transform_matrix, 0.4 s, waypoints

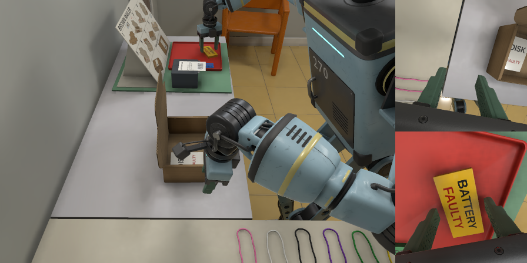R 324 -668 38, 0 -1 -100, -97 -23 1, 66. L 520 250 181, 14 -19 -97, -15 -97 17, 44. Base. Camera 623 680 733, -13 -73 -67, -98 17 1
right matrix: 0.226 -0.974 -0.004 0.324 -0.974 -0.226 -0.007 -0.668 0.006 0.005 -1.000 0.038; gripper: 0.066
left matrix: 0.979 -0.146 0.145 0.520 -0.118 -0.975 -0.189 0.250 0.169 0.168 -0.971 0.181; gripper: 0.044
base: 0.000 0.000 0.000

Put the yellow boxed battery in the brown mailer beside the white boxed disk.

right matrix: 0.226 -0.974 -0.004 0.323 -0.974 -0.226 -0.007 -0.668 0.006 0.005 -1.000 0.026
left matrix: 0.979 -0.146 0.145 0.519 -0.118 -0.975 -0.189 0.250 0.168 0.168 -0.971 0.181
